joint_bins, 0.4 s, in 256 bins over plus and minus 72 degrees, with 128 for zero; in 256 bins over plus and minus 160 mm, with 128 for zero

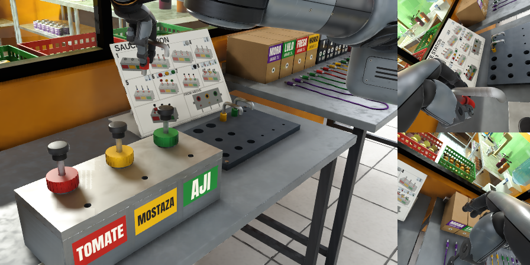R joints 12 79 31 132 74 -113 56, 432 -396 466, -1 0 -100, 90 -43 -1, 96, tips 17 -13 122, 29 106 123, 6 107 125, -18 107 121. L joints 60 91 -52 114 117 -57 -29, 544 247 304, 1 0 -100, -46 89 -1, 13, tips 16 -32 123, 25 -61 125, 6 -61 124, -14 -43 56. Torso joints 691. Base. Camera -67 908 543, 51 -74 -43, -82 -58 3

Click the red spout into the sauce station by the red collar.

128 128 128 128 128 128 128 255 128 128 128 128 128 128 128 128 128 128 128 128 116 145 133 118 149 122 98 0 128 129 128 128 128 128 128 128 128 128 128 128 128 128 128 128
